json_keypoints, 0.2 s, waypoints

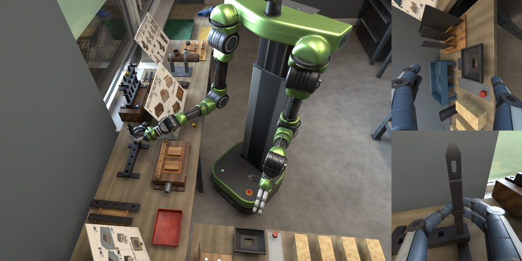R 633 -389 126, 52 -81 -28, -84 -55 2, 13, tips 0 -15 144, 12 14 146, -12 15 146. L 470 358 93, 78 28 -56, -50 -27 -83, 126, tips 0 75 145, 12 -74 147, -12 -74 147. Base. Camera 942 551 1214, -40 -50 -77, -73 68 -6
{"right": {"points": [570.6, -292.1, 159.5, 646.7, -380.1, 125.9, 619.5, -397.9, 126.6], "thumb": [0.0, -15.1, 144.4], "index": [11.5, 14.5, 145.9], "middle": [-11.5, 14.6, 145.9]}, "left": {"points": [376.1, 324.7, 160.6, 433.4, 338.6, 33.1, 506.0, 377.6, 153.7], "thumb": [0.0, 75.2, 145.4], "index": [11.5, -74.0, 146.6], "middle": [-11.5, -74.0, 146.6]}, "base": [0.0, 0.0, 0.000]}

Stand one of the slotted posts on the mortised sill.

{"right": {"points": [570.1, -292.0, 157.3, 641.0, -383.4, 124.0, 624.2, -394.4, 124.4], "thumb": [0.0, 14.2, 129.1], "index": [11.5, -12.3, 132.1], "middle": [-11.5, -12.0, 132.1]}, "left": {"points": [375.9, 324.8, 160.7, 433.2, 338.7, 33.2, 505.8, 377.7, 153.8], "index": [11.5, -74.1, 146.5], "middle": [-11.5, -74.1, 146.5]}, "base": [0.0, -0.1, 0.000]}
